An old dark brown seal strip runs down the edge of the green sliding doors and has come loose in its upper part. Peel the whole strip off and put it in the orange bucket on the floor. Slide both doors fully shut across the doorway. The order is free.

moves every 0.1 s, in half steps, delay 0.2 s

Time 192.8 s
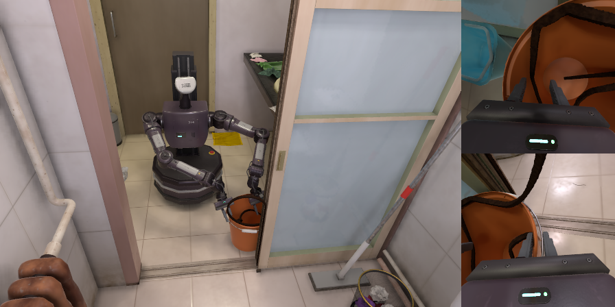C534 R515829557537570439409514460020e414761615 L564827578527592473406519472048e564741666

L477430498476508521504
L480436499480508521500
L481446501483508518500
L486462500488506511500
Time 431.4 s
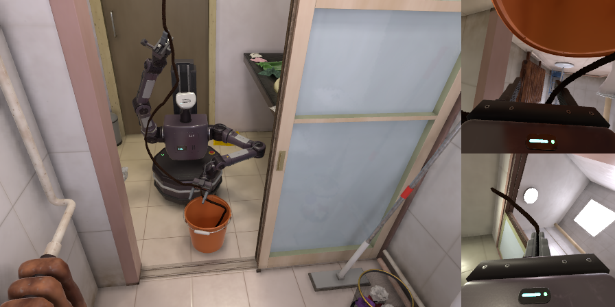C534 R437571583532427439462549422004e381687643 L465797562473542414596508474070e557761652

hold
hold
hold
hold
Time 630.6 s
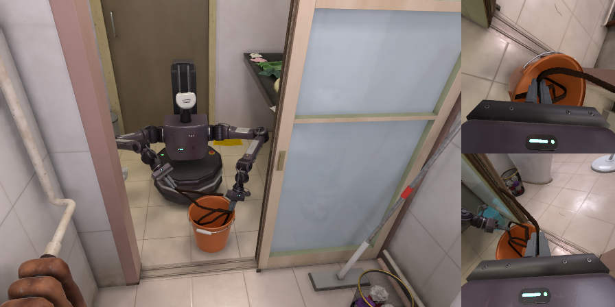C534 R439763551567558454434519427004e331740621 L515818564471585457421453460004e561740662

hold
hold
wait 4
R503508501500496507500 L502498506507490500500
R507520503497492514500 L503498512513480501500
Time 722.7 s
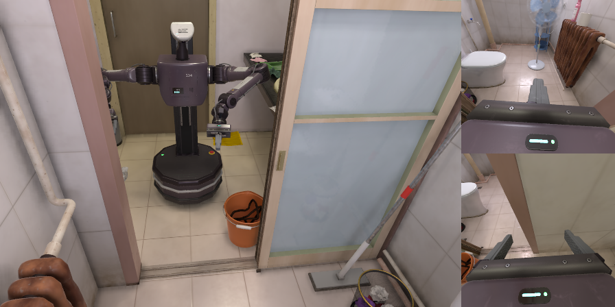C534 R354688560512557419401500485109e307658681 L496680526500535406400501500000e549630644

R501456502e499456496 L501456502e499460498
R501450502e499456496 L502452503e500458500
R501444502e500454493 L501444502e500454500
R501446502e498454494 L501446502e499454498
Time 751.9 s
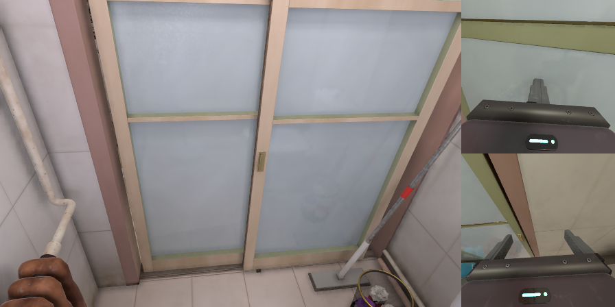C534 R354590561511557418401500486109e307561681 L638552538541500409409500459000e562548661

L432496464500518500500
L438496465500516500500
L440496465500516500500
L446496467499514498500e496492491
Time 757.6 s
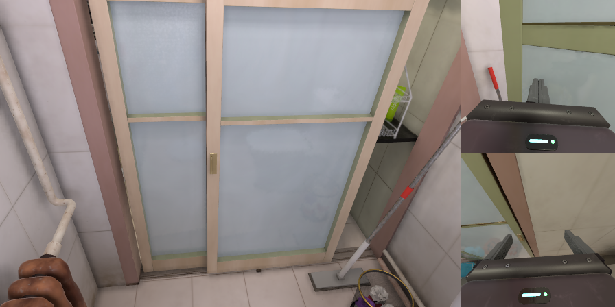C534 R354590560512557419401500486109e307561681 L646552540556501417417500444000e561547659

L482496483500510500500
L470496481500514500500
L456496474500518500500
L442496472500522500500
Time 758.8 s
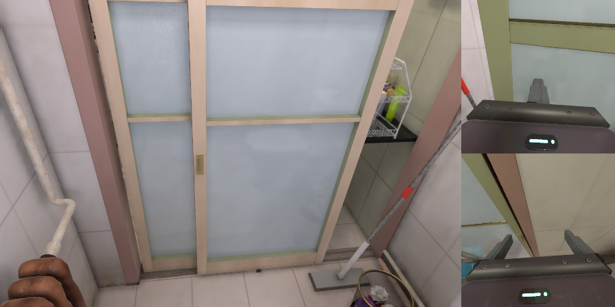C534 R354590561512556418401500486109e307561681 L627552536530500405405500470000e564547665

L436496466500512500500
L433496466500512500500
L430496465
L428496464e499492491
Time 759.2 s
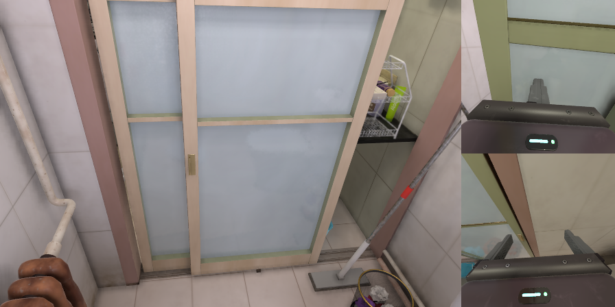C534 R354590561512557418401500486109e307561680 L618552535525500403403500475000e565547668

L429496463e496488491
L430496465
L432496464500508500500
L435496464
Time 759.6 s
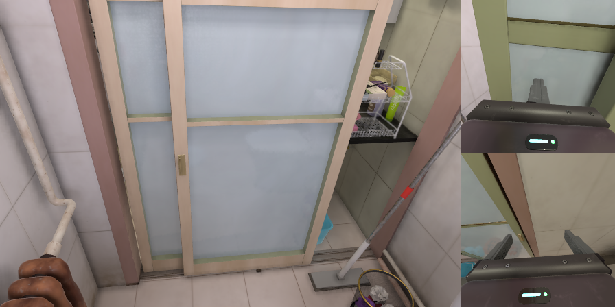C534 R354590561512557418401500486109e307561681 L608552533524500403403500476000e565545671

L438496465
L439496464
L440496465
L442496464
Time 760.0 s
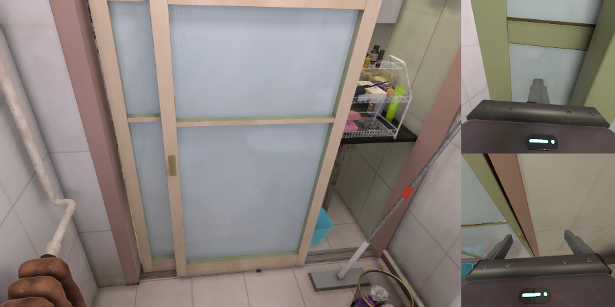C534 R354590561512556418401500486109e307561680 L598552532523500403403500477000e566545672

L446496467
L453496469
L464496476
L477496487
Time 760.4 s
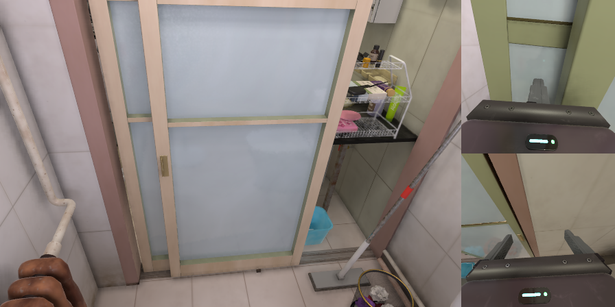C534 R354590561512556418401500486109e307561680 L591552531522500402402500478000e566545672

L489496502
L502496521
L520496540
L541494554499502498500
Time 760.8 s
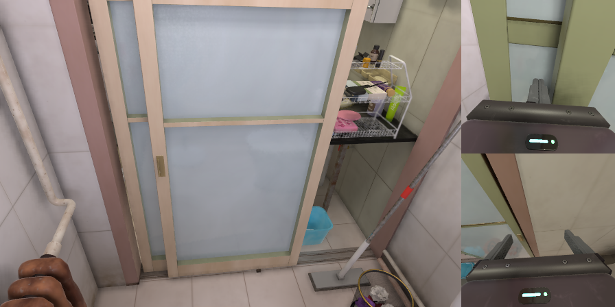C534 R354591559511557419401500486109e307561681 L589552531521501402402500479000e566546675

L561492551499504498500
L573496537500504500500
L578500522500506500500
L578502512500506500500e495490479
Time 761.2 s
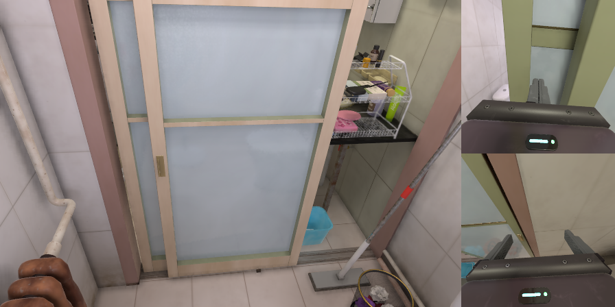C534 R354590561512557418401500486109e307561681 L602551541519500402402500481000e568549683

L571500508500506500500
L559494508
L542496512500502500500
L525496512500502500500
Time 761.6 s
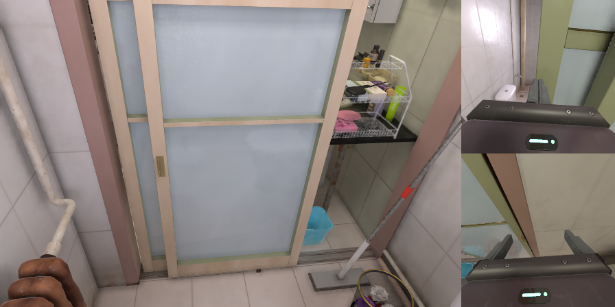C534 R354591560512557419401500486109e307561681 L618552543515500401401500485000e567548678

L510496508
hold
hold
L501498497500502500500
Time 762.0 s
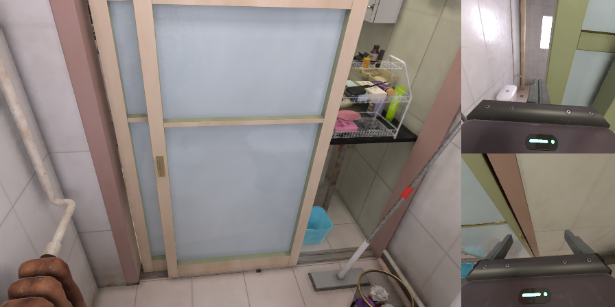C534 R354590560512557418401500486109e307561681 L622551544514500401401500486000e567548676

L507498493
L513496484500506500500
L514496474500510500500
L509498467500510500500
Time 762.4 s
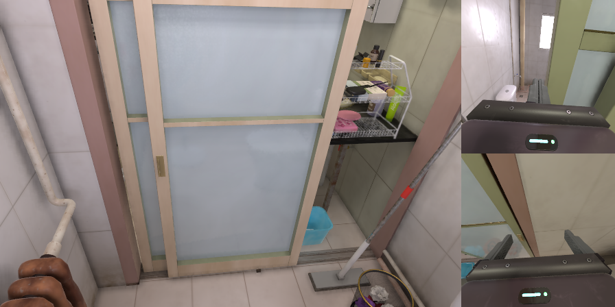C534 R354590560512557418401500486109e307561681 L624551542511500401401500489000e565548670

L499498467500510500500
L485498474500510500500
L470498481497508499500
L459494489497506499500
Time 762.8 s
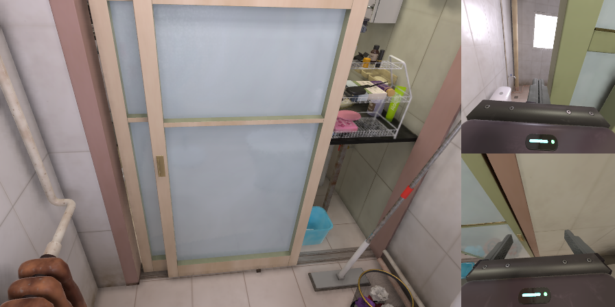C534 R354591560512557419401500486109e307561681 L624552534502501400400500498000e559552653

L446494495
L435494496500504500500
L410494496
L393494492502510499500
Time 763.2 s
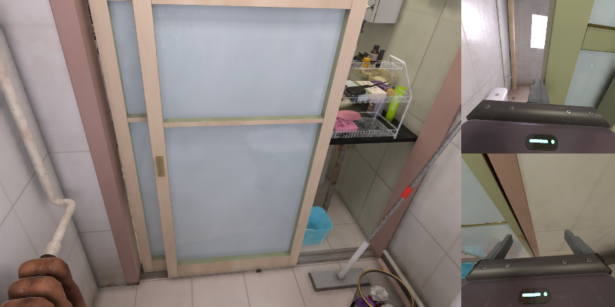C534 R356590560512557419401500486109e307561681 L618552531502500400400500498000e562549660

L388494491502512499500
L398494492e503488512
L417494496500508500500
R504500502 L444494499
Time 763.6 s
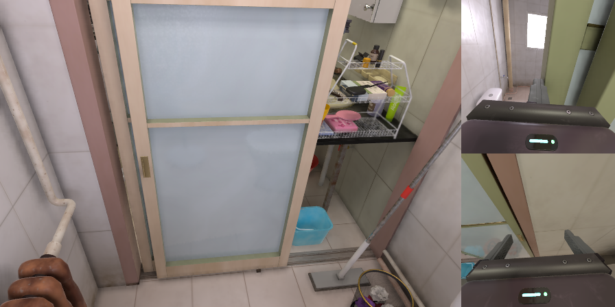C534 R353590560511557418401500486109e307561682 L599552529499500400400500501000e564545668

L464496500
R506498501 L474502501
L476500500
L467500498
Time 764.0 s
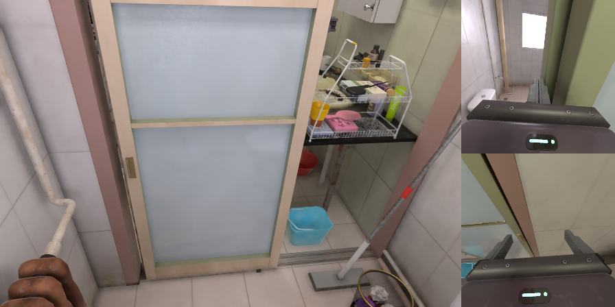C534 R354590560512557418401500486109e307561681 L590551528498500400400500502000e565545670

L457500498
R489500502 L450500498
R489500502 L448500494
L456500496
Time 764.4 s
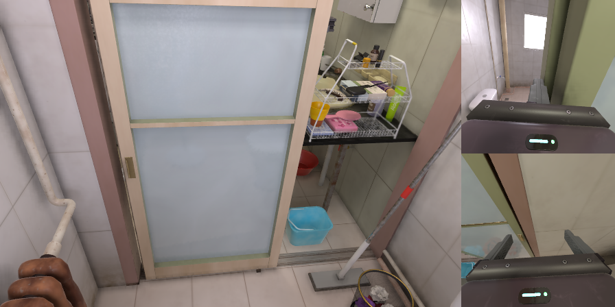C534 R355590560512557419401500486109e307561681 L588551528499499400400500501000e565545671

L469500497
L474500498
L481500501
hold
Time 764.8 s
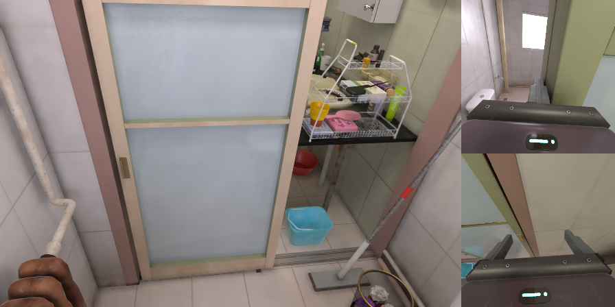C534 R354590560512557418401500486109e307561681 L584551527498499400400500502000e565544671

hold
R495500503 L481500501
L480500499
L477500498
L473500499
L470500499
L467500498
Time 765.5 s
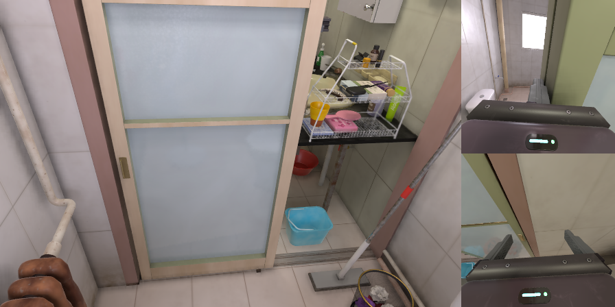C534 R354590560512557418401500486109e307561681 L584551527498499400400500502000e565544671

R493502500
R493502500
hold
R492500503 L464500497
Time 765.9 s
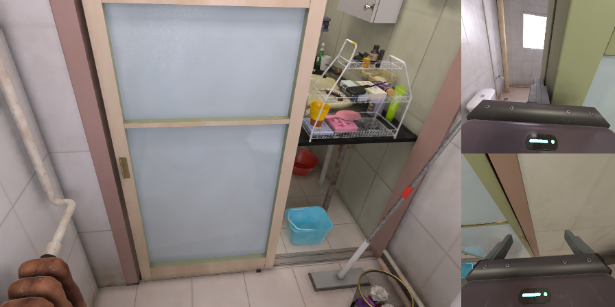C534 R355590560512557419401500486109e307561681 L584551527499499400400500501000e565544671

hold
hold
L468500500
L470500499
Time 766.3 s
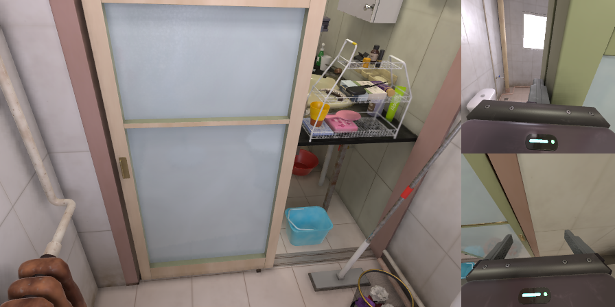C534 R355590560511557418401500486109e307561682 L583551527499499400400500501000e565544671

hold
L470500499
hold
L467500498
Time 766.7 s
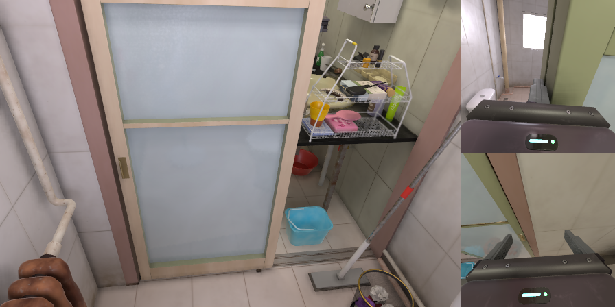C534 R354590560512557418401500486109e307561681 L583551527499499400400500501000e565544671

R492502503 L464500497
L463500499
L462500497
L460500498
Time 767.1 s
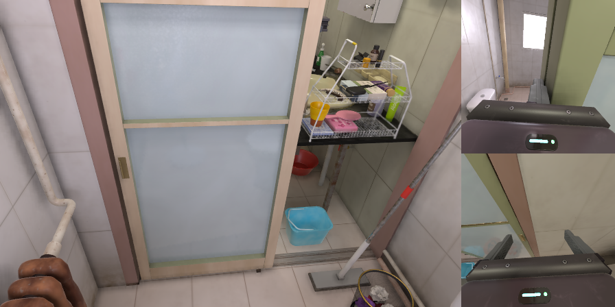C534 R355590560512557419401500486109e307561682 L583551527499499400400500501000e565544671

hold
hold
R491500501
hold
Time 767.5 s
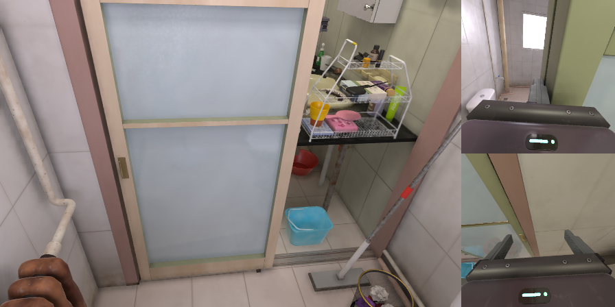C534 R355590560511557419401500486109e307561682 L583551527499499400400500501000e565544672

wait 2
L460500498
L457500498
L454500497
L452500496
L449500496
L446500495
hold
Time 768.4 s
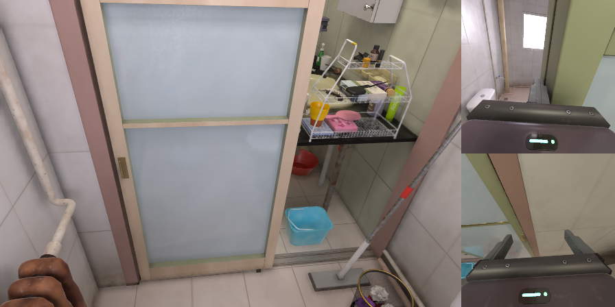C534 R355590560511557418401500486109e307561682 L583551527500499400400500500000e565544672

hold
L443500495
hold
hold
L448500494
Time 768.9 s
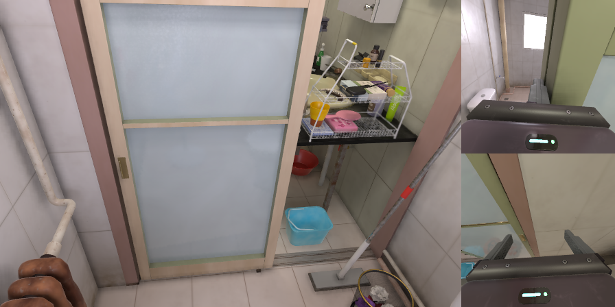C534 R355590560511557418401500486109e307561682 L583551527500499400400500500000e565544672

L453500495
L464500497
L478500503
L493500507
L505500511
